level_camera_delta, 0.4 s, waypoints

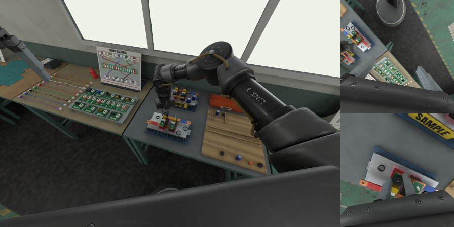R -31 589 465, 0 100 0, 94 0 35, 29. L -366 170 227, 0 100 0, -94 0 -35, 110. Base. Camera 1531, 0 79 61, 100 0 0

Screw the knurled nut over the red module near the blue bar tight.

R504501501500550501488 L500500500 B500500500
